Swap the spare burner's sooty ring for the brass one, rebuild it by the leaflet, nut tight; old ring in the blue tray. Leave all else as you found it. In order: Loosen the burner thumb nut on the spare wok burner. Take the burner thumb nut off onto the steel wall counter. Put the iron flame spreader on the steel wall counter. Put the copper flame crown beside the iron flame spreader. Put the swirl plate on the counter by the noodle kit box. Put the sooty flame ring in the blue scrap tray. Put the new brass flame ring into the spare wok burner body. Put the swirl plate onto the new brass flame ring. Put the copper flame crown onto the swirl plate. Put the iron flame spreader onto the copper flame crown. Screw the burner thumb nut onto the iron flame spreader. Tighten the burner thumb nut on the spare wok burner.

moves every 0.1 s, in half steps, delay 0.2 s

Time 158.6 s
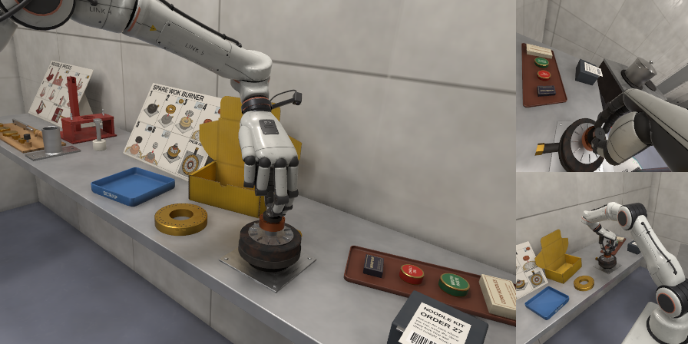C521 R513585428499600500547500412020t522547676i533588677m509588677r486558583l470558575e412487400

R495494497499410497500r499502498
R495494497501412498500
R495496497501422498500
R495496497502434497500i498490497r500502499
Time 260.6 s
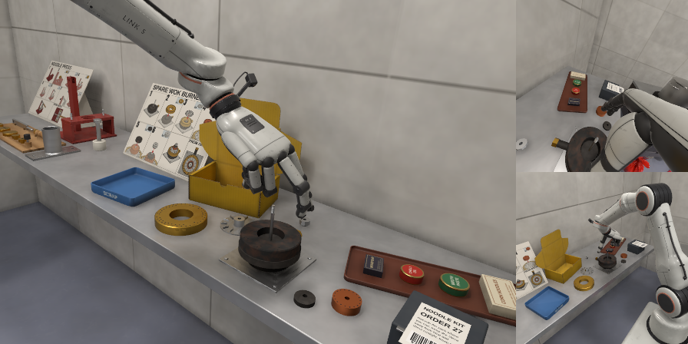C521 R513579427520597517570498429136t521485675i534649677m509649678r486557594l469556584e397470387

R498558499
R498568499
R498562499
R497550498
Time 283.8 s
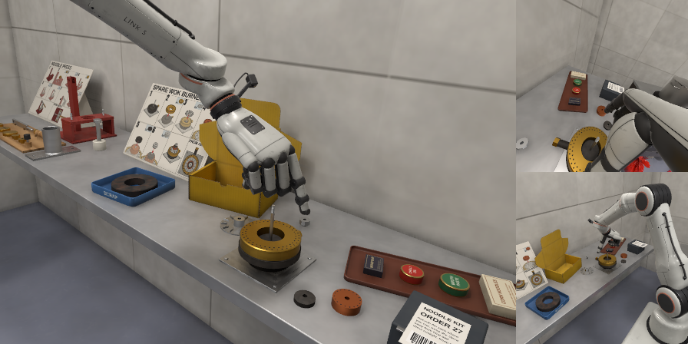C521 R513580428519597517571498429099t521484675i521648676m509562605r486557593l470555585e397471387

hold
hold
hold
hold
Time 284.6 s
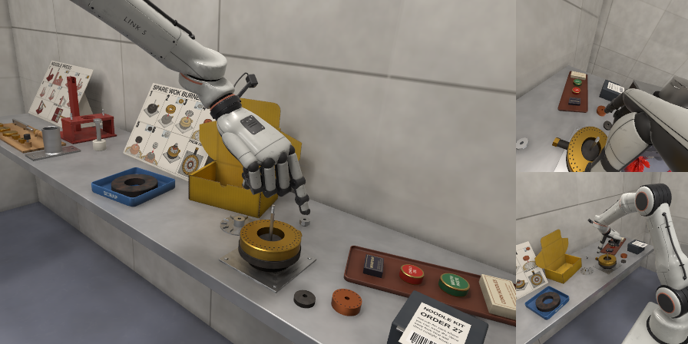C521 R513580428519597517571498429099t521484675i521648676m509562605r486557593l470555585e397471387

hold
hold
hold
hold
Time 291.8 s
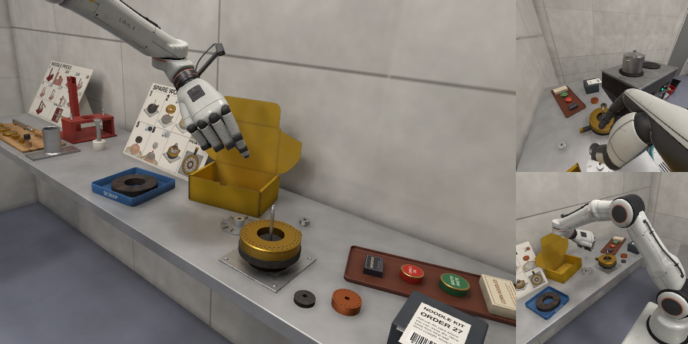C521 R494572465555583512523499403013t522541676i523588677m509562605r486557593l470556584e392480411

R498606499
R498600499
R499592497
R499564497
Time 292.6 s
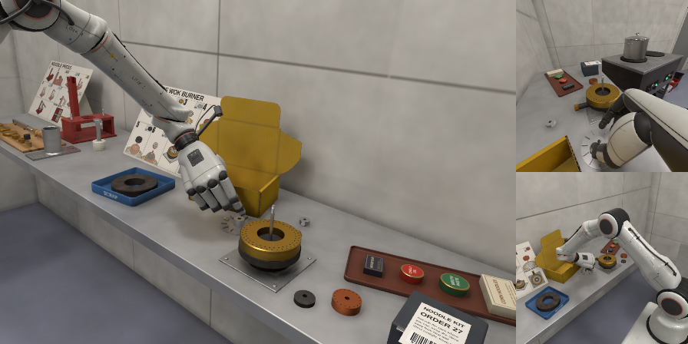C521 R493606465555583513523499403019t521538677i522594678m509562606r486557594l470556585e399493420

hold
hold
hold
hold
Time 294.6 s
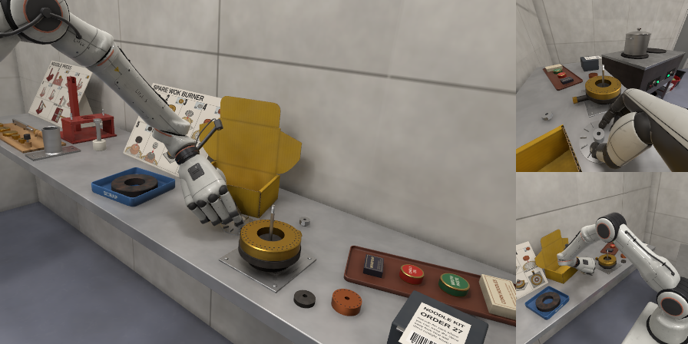C521 R494615465555583513523500403018t522539677i522594678m509562606r486557594l470556585e401498423

hold
Rt500506500i500496500
Rt499505500i499501500
R499498497t499504500
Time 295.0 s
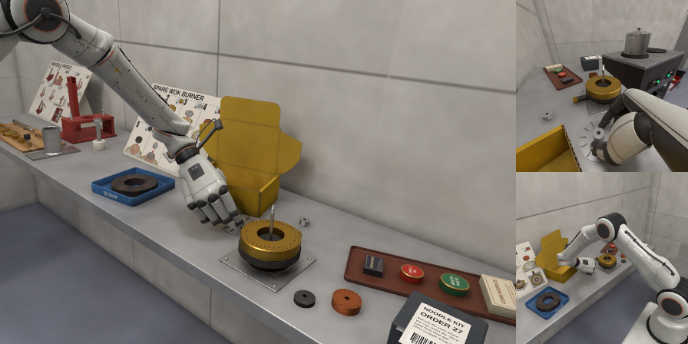C521 R494615465554583513524500403013t522543677i522592678m509562605r486557594l470556585e401498423

Rt500501500
Rt500506498i501493499m500500498r500500499l500500498
Rt501512496i502486497m500499495r500500496l501500496
R499492497t501512496r500500496l501501496
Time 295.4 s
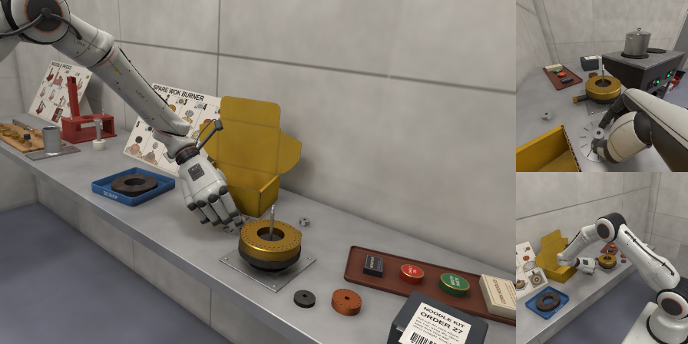C521 R494615465554583513523500403010t522546677i521593678m509562605r486557594l470556585e401498423

R498482499500498500500t500510497i501491497m500500495r500500496l501501496
R500462500500496500500t501511497i501490497m500500495r500500496l501501496
R501440498500494500500t502513496i502487496m500500496r500500496
R499420497500492500500t502516495i502485496m500500496r500501496l500501497
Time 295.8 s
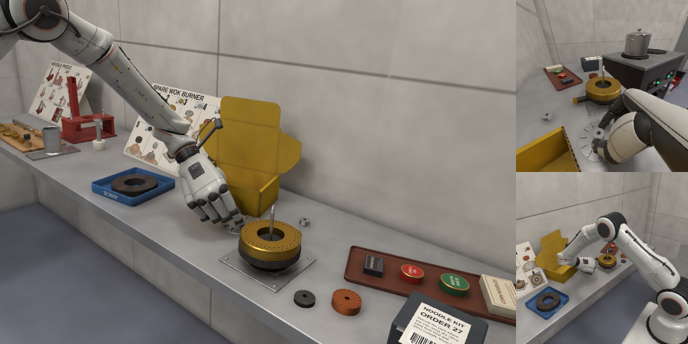C521 R494611465554583514525500403008t521547676i522590678m509562598r486557588l470557579e400495422

R498402496500492500500t502518494i503482495m500500496r500501496l500501497
R501394491500492500500t502520494i503480494m500500496r500501496l500501497
R506394482500490500500t503522493i504477493m500501496r499501497l500501497
R515400467500488500500r499501497
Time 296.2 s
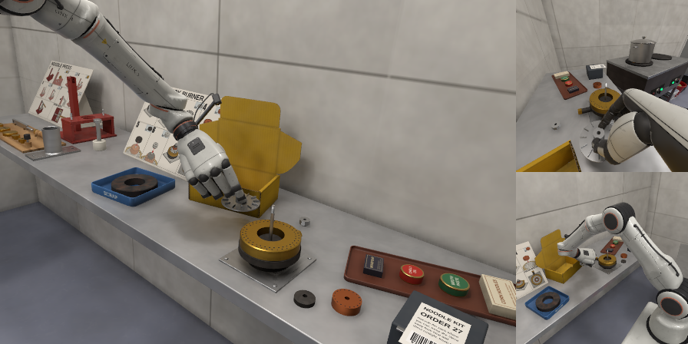C521 R494595464553583517530500405007t521548676i522590678m509562594r486558583l470558575e396487416

R524410449500488500500m500502498r499502498l500501498
R533432429501488498500
R540458414501488498500
R543478405498488499500m500500499r500502499
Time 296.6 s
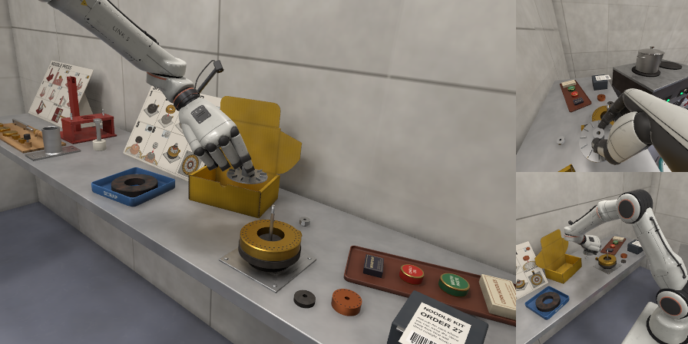C521 R498575456551583522539500408008t522548676i522590678m510564590r486559580l469559572e391475403

R545488401498490499500
R543500409499492497500
R534512423501494498500
R523522446500496500500
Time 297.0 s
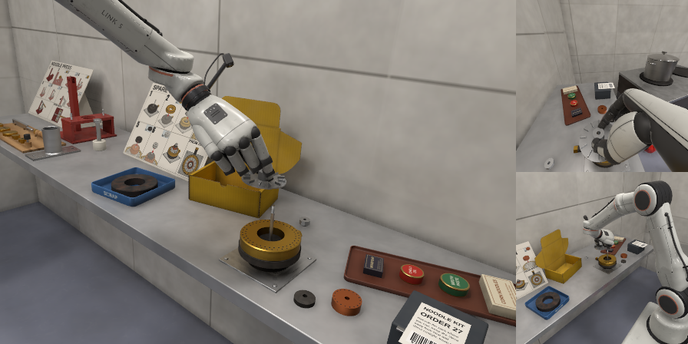C521 R509571434549583527548500412008t522548676i522590678m510564589r486561579l469560572e389467388

R510526471
R502520492
R498510499
hold
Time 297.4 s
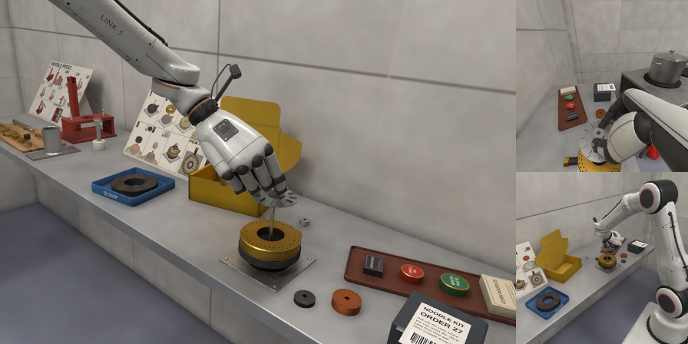C521 R512576427547583529550501414008t522548676i522590678m510564589r486561579l469560572e390467385

hold
hold
R496508500500500496500
R494518499501500491500
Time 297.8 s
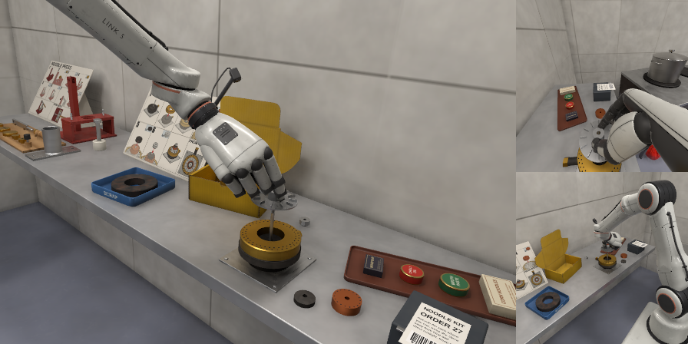C521 R512577427548583528550500413008t522548676i522590678m510564589r486561579l469560572e391467386

R494522499
R497520498
R498534499
R498548499t504522492i503478492
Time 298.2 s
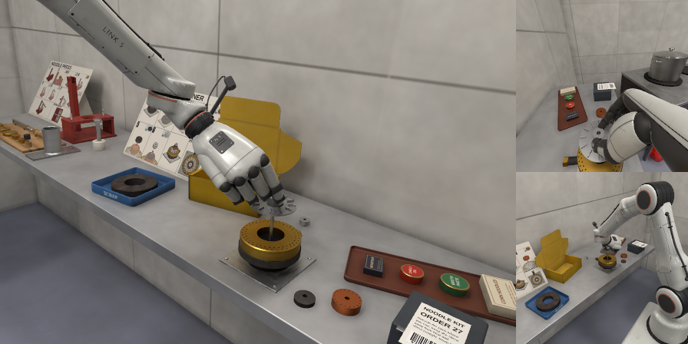C521 R512582427551581528550499413008t522548676i522590678m510564589r486561579l469560572e393469388

R498558499
R498558499
R498544499
R497528498
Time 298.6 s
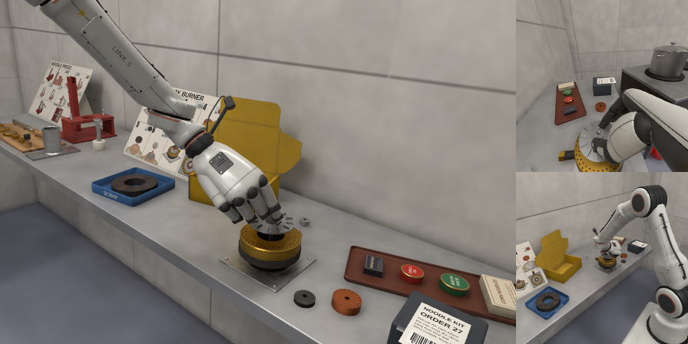C521 R512594427551581528550499413008t523548676i522590677m510564589r486561579l469560572e399473392

R497510498
R497502498
hold
hold
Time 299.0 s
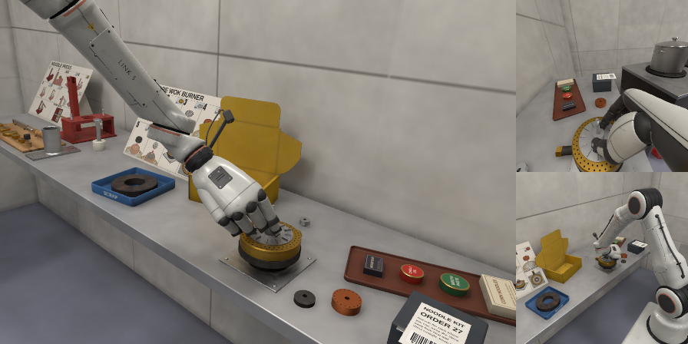C521 R512598427551581528550499413008t523547676i522589677m510564589r486561579l469560572e400475393

R498498499t501511497i502489497
R498494499t499500500i500499500
R498480499t500499500i500501500
R498460499502502501500t500499500i500501500
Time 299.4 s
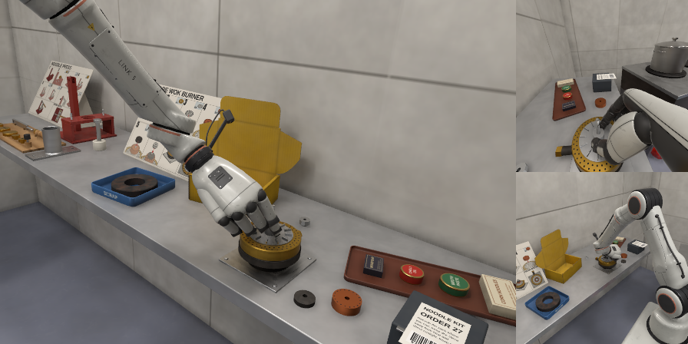C521 R512598427551581528550498413009t523547676i522590678m510564589r486561579l469560572e400475393

R498430499502504501500t501498500i500501500
R503410495500506500500t500492500i500505500m500500503r500499502l500499502
R524418475500506500500t499487500i499511500m500496506r500495505l501496504
R549440453500508500500t499483500i500516500m499500508r500497508l500498506
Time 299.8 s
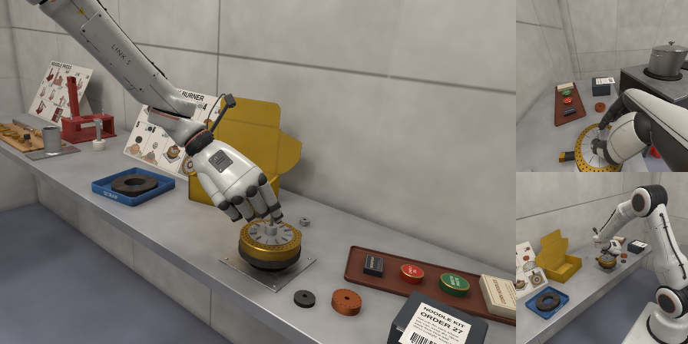C521 R512584427552581527547499412014t523543676i522593678m510564590r486561580l469559572e395470389

R568468436500508500500t499484500i500516500m499500509r500499505l501499504
R575488428500508500500i500509500m500500509r500500503l501499507
R578500423500506500500i500503500m500499507r500500503l501499506
R578506423500508500500t500498500m500500504l501499505
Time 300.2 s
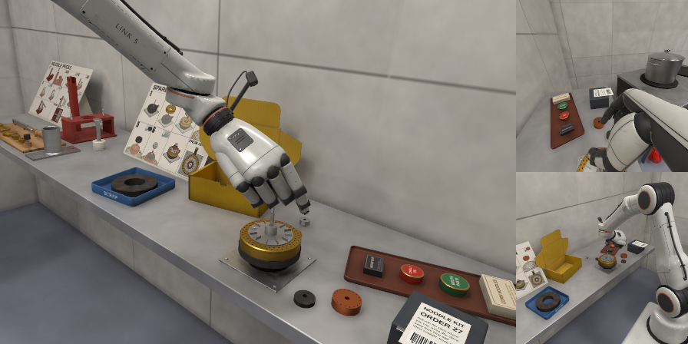C521 R525577414553581524543500409042t521523676i521612678m509562601r486557587l469556579e398470385

R575522428500508500500r500500503
R568542436501508498500r500500503
R555568447499506497500r500500503
R541586459
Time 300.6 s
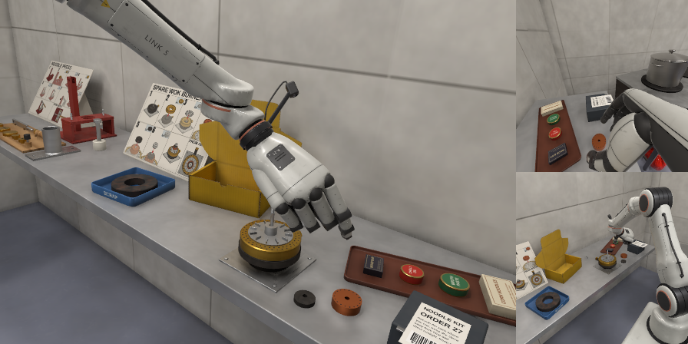C521 R542582399553582522538501407044t521522676i521612678m509562605r486557591l470555584e410477382

R521596477
R506592490r500500501
R499568497
R498540499
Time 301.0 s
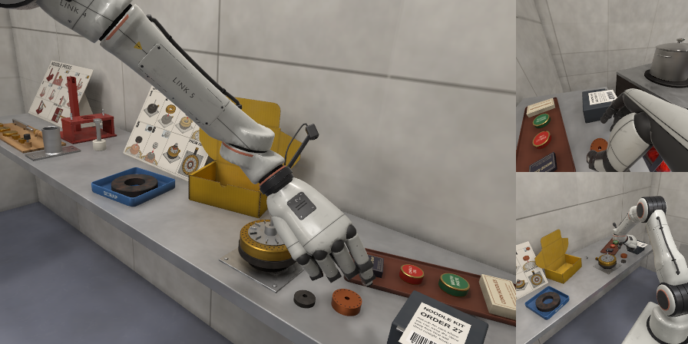C521 R548601393553582522537500407044t521522676i521612678m509562605r486557593l470555584e421487383

R496518500
R495510501
R496506500
hold
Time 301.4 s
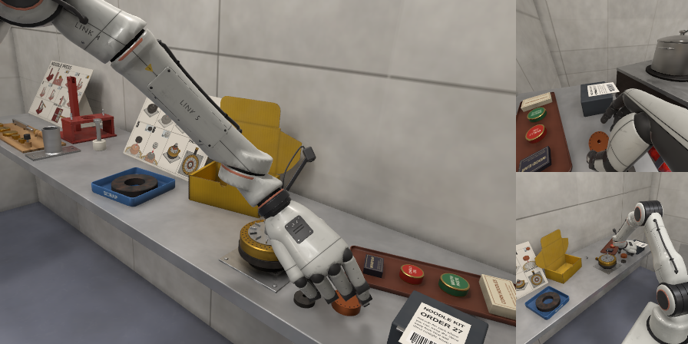C521 R548607393554582521537500407044t521522676i521612678m509562605r486557594l470555584e423490384

R498498499
hold
hold
hold
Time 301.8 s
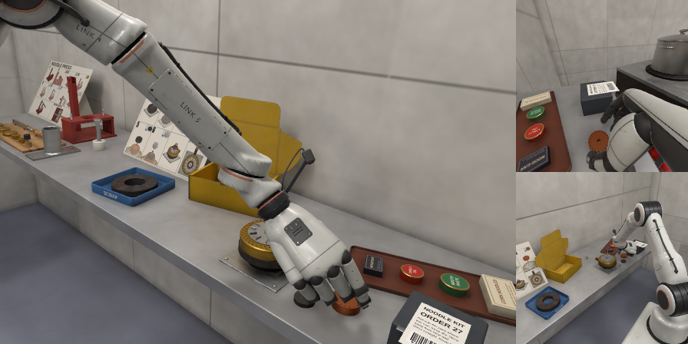C521 R548608393554582521537500407044t521522676i521612678m509562605r486557594l470555584e423490384

hold
R497496501
hold
hold
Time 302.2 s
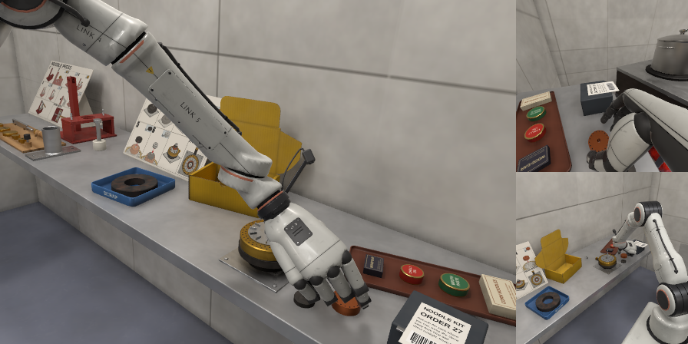C521 R548608393554582521537500407044t521522676i521612678m509562605r486557594l470555584e424490384

hold
R497512501
R499526502
R499532502
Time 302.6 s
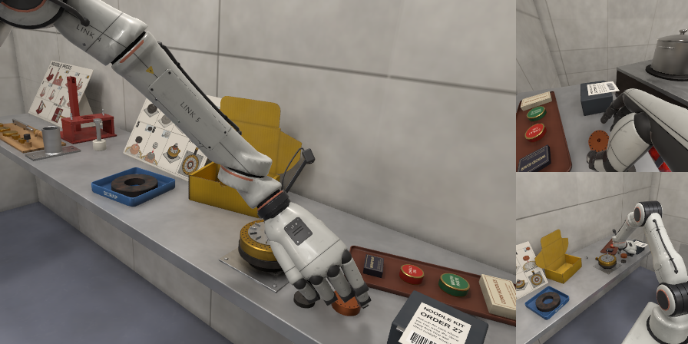C521 R548608393554581521537500407044t521522676i521612678m509562605r486557594l470555584e423490384

R499528502
R497516501
hold
R497498498
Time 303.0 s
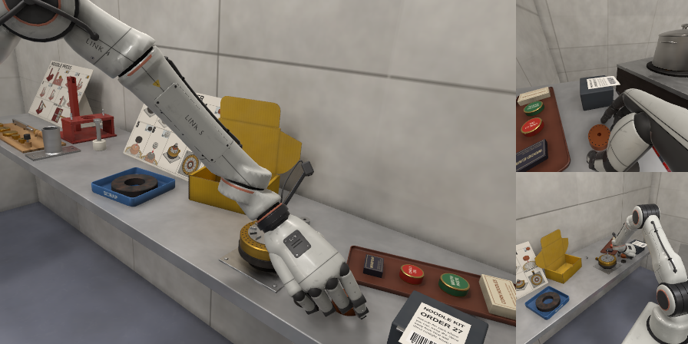C521 R549615394554582521537500407044t521522676i521612678m509562605r486557594l470555584e426495385

hold
hold
hold
Rt500505500i500495500
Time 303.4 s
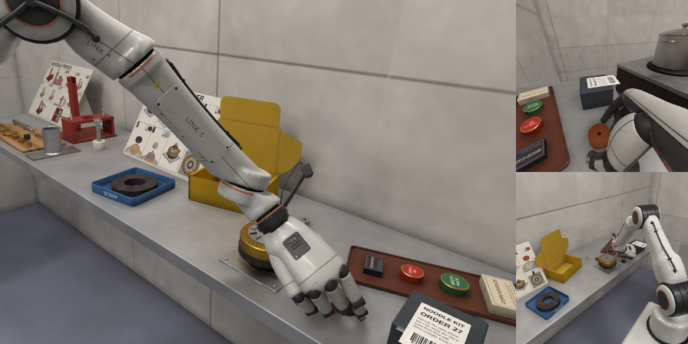C521 R549615393554582521537500407044t521522676i521612678m509562605r486557594l470555584e426495385

hold
Rt500505500i500496500
Rt500504500i500496500
Rt500504500i500496500
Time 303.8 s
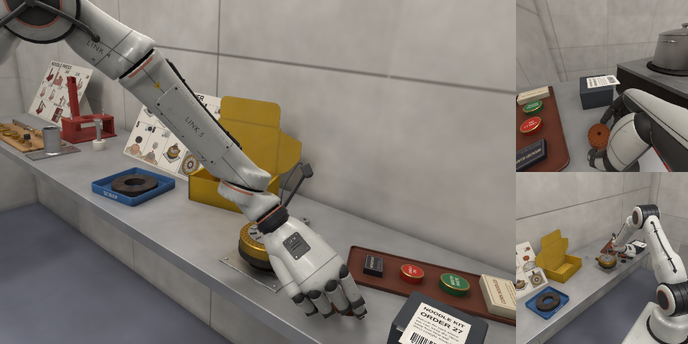C521 R549616393554582521537500407037t521526676i522607678m509562605r486557594l470555584e426495385

Rt500504500i500501500
Rt500504500i500502500
Rt500499500
Rt501509499i501488499m500500498r500500498l500501499
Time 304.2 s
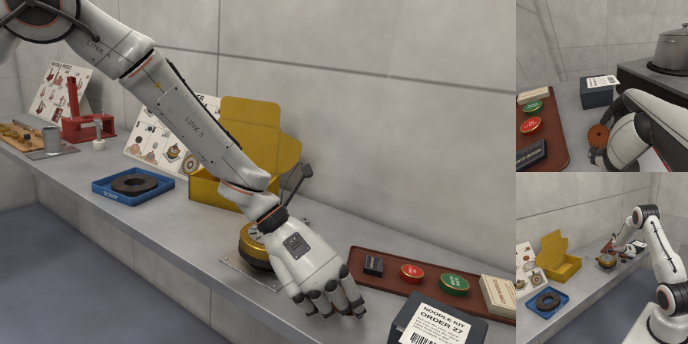C521 R549615393554582521537500407033t521530676i522606678m509562605r486557594l470555584e426495385

Rt501520496i502477496m500499495r500500496l501501497
Rt502529492i503469492r500500496l501501496
Rt502529492m500500495r500500496l501501496
R497492501t503531492i504470492m500500495r500500496l501501496
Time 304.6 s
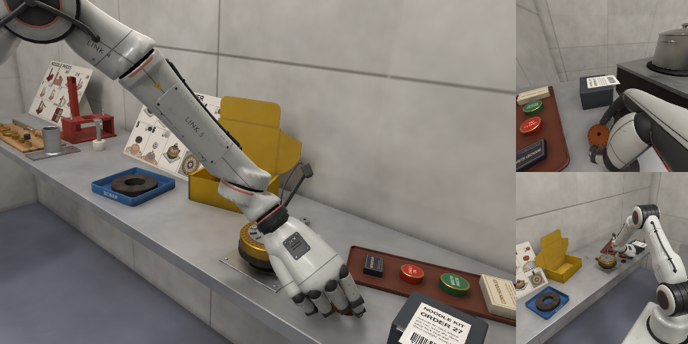C521 R549616393554582521537500407028t521533676i521603678m509561601r486557590l470556581e426495385

R497482501m500500496r500501496
R498464499m500500496r500501496l500501497
R497444498500498500500m500500496r500501496l500500497
R497424498500496500500m500500496r499501496l500501497
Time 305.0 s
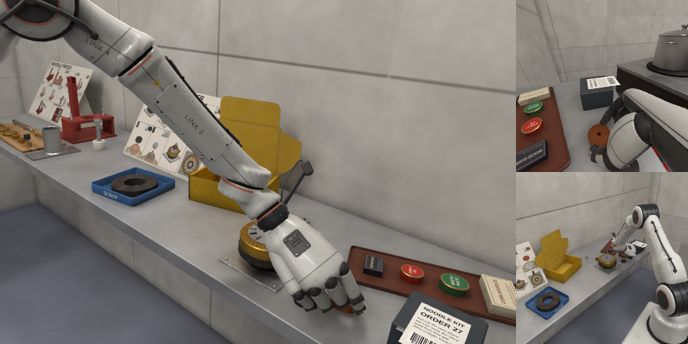C521 R549612394554581521537500407028t521533676i522603678m509561595r486558585l470557577e425493385

R498408499500496500500m500501497r499501497l500501497
R495398501500496500500
R489398507500494500500m500502498r500502498l500501498
R475402518500494500500
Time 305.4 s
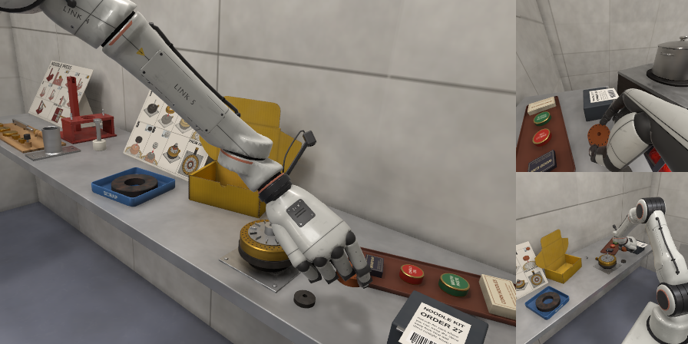C521 R548597394554581522539500408028t521533676i522603678m509562591r486559581l469558574e420486383

R462410533500494500500
R446428547500492500500
R436450557500492500500
R427472564501494503500
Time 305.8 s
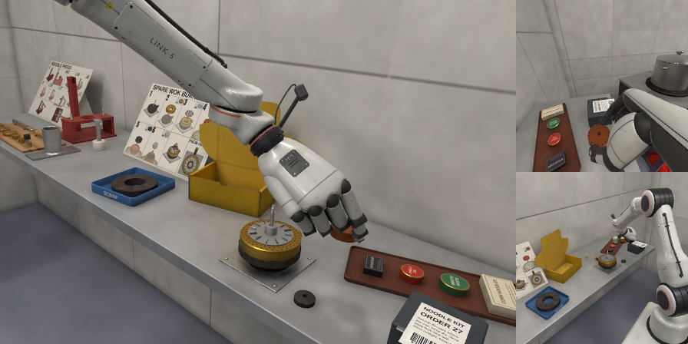C521 R541575401553581525544500410029t521533676i522603678m509564589r486560580l469559572e405473380

R424486569501494503500
R423496570500494500500
R424500569500494500500
R430506563
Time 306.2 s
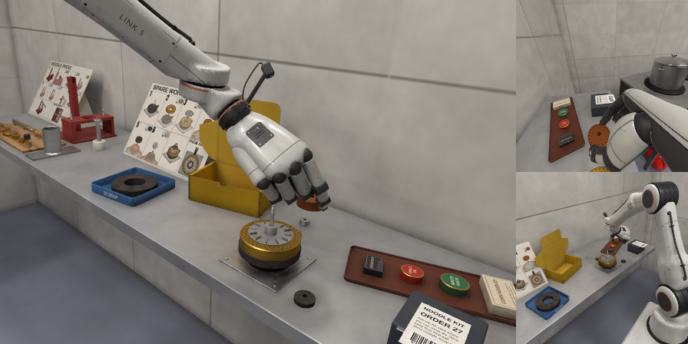C521 R527571413551582527547500412029t521533676i522603678m509564589r486560580l469559572e397469382

R443516552502496501500
R461526535
R479528515
R492522505
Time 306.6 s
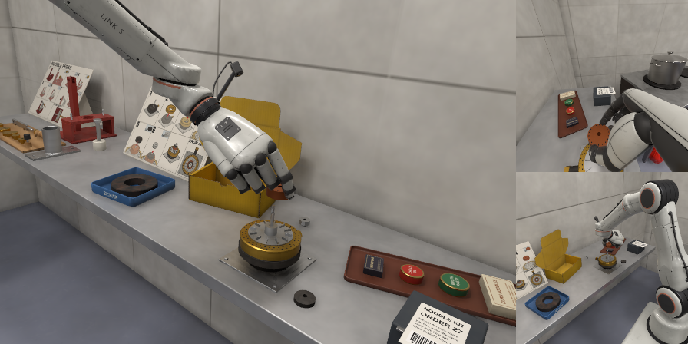C521 R513575426551581528549499413029t521533676i522603678m509564589r486560580l469559572e390467385

R497510501
hold
hold
hold
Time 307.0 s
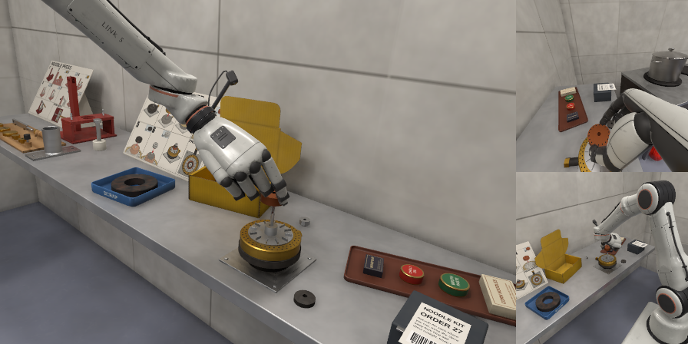C521 R512578427550581529550500413029t521533676i522603678m509564589r486560580l469559572e391468386

hold
hold
R499498497
hold
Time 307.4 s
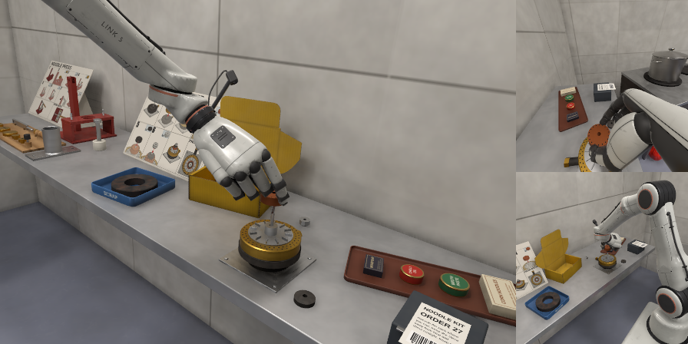C521 R512578427550581529550500413029t521533676i522603678m509564589r486560580l469559572e391468386

hold
hold
R498506499
R498518499
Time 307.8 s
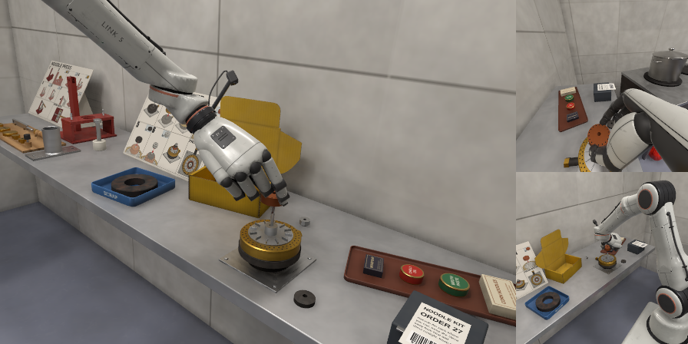C521 R512578427550581529550500413029t521533676i522603678m509564589r486560580l469559572e391468386

R499524497
R498526496
R497538498
R497550501
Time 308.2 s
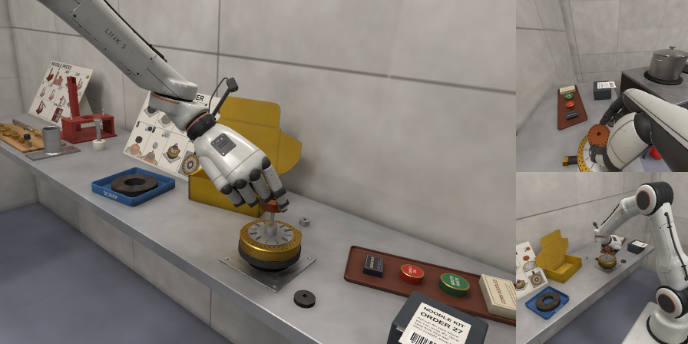C521 R512583427550582529550500413029t521533676i522603678m509564589r486560580l469559572e394469388

R498544499
R498528499
R497510498
hold
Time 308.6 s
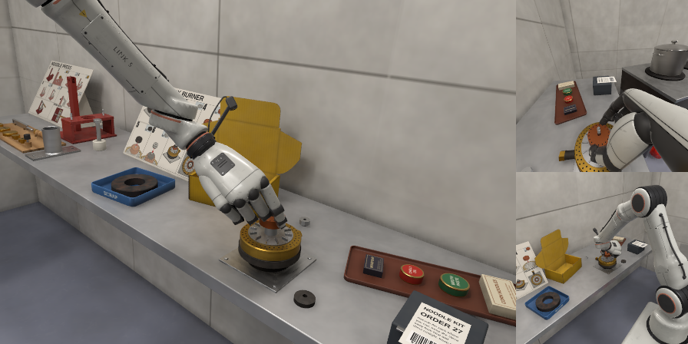C521 R512592427550581529550500413029t521533676i522603678m509564589r486560580l469559572e398472391

R498500499
hold
Rt501524494i503476494r499501499
Rt501523495i502480497
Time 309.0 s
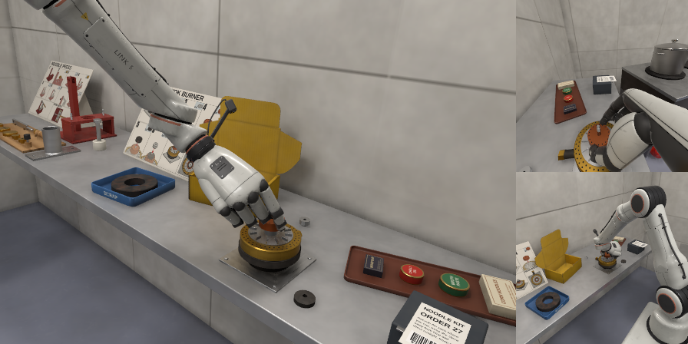C521 R512593427551581529550500413029t522533676i522603678m509564589r486560580l469559572e398472391

Rt500500503i500502503m500499504r500500502l500500501
Rt500474504i500527503m500499508r500500505l501499502
Rt498457499i500537499m500501511r500498510l501497507
Rt500459495i500536495m500500509r500498506l501497509
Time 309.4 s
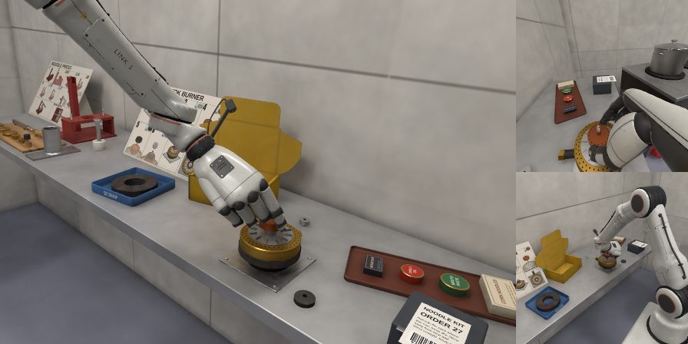C521 R512592427551581529550500413032t521531678i522606680m509563592r486560581l469559573e398472391

Rm500499507r500499504l500499505
Rt501491498m500499505r500500503l500500502
Rr500500503l501500502
Rm500500501r500500503l501499504
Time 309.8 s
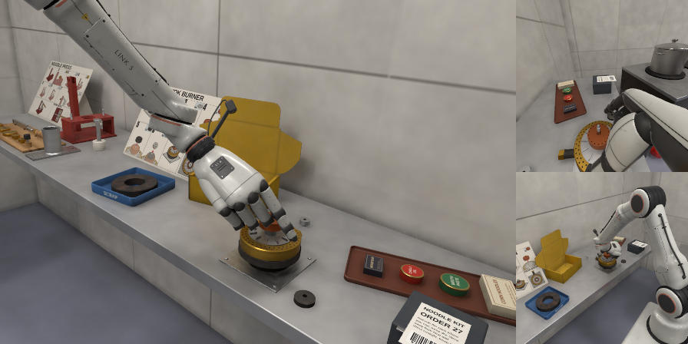C521 R512593427550581529550500413098t521486675i521648677m509562604r486558589l469556581e398473391

Rt500506501i500499500r500499503
R498484499t500511502i500494502
R499464497t500512501i500489502
R499434497t500512500i500485501
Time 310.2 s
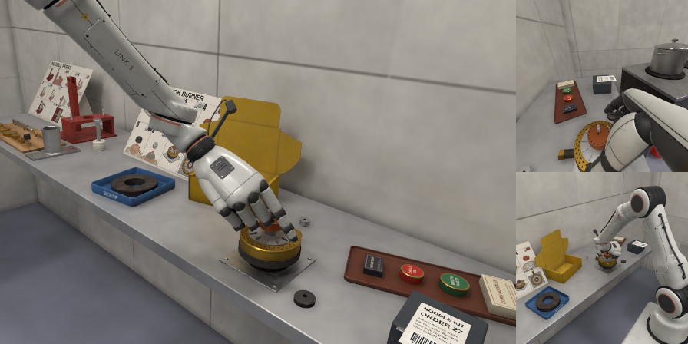C521 R512592427550581529550500413092t521491677i521646677m509562606r486558593l470555585e398472391

R500410496t500510500i500489500
R503394488499484502500t500511500i500491499
R510390480499464502500t500512500i500490500
R511392474500458500500t500511500i500489500
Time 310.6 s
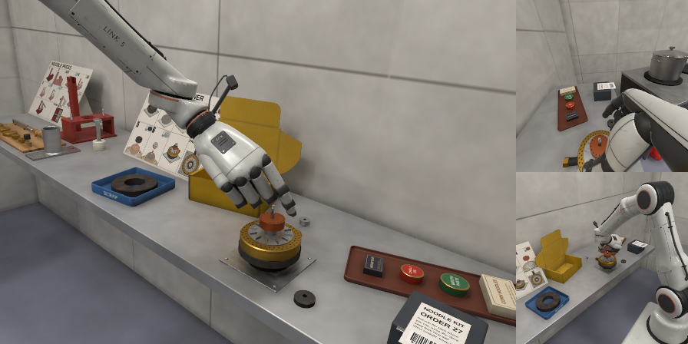C521 R512577427550581530551500414071t521504677i521630678m509562606r486557593l470555585e392468387

R513398475500460500500t500510500i500488500
R513414475500464500500t500509496i500489493
R512434477498472499500t500509491i500488486
R511452478498478499500t501510482i502489480
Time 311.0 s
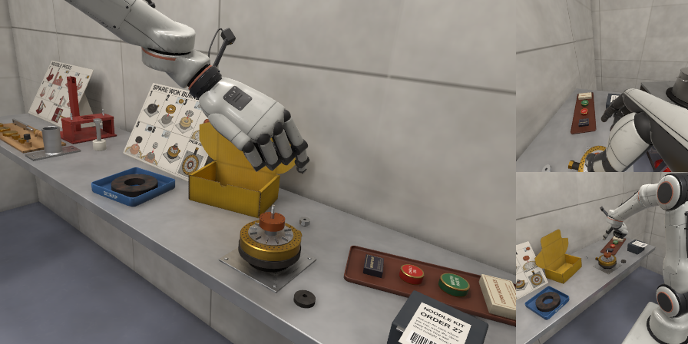C521 R515555423538582542574500433049t521518677i522614678m509562606r486557593l470555585e380461374

R511458481501480498500t501506487i501497491
R512458479501480498500t501503491i501497494
R512466477500480500500t501505494i501497497
R512478477500480500500t500503496i500498497
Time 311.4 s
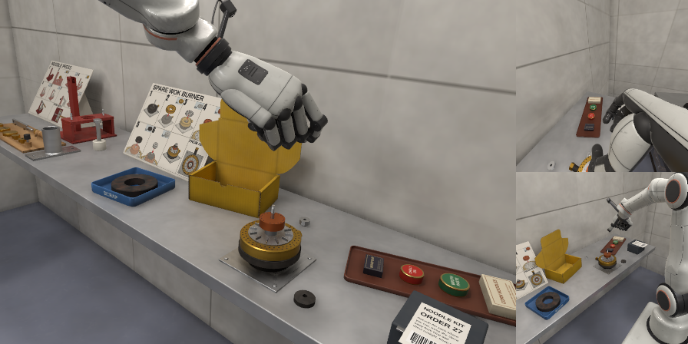C521 R517545419531582548585500447031t523530660i523603660m509562606r486557593l470555585e376459369

R513490475498482499500t502501498
R514494476498482499500t500500499
R513494478500482500500
R512494477500482500500t499500500
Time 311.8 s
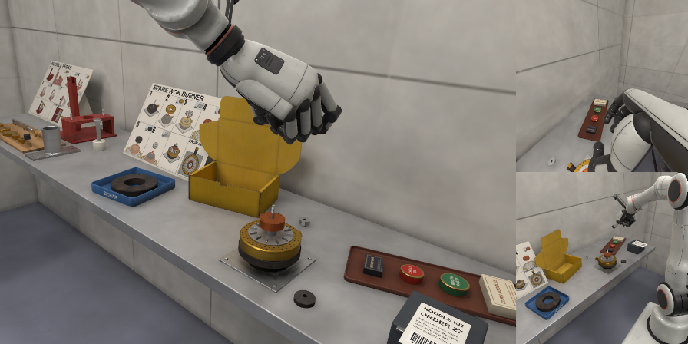C521 R520541414523582552591500459027t524533655i523600656m509562606r486557593l470555585e376459367

R512494477500482500500
R514504476500480500500
R515522474500476500500
R516536473500472500500
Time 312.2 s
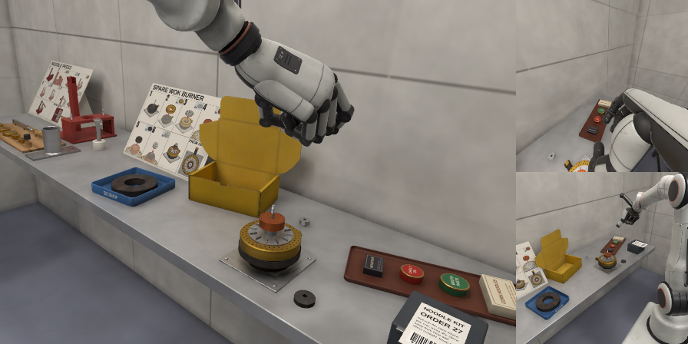C521 R522540409515582554596500473027t523533655i523600656m509562606r486557593l470555585e380460366

R518540474500472500500
R518550474501472498500
R517578475501466498500
R517602475500460500500
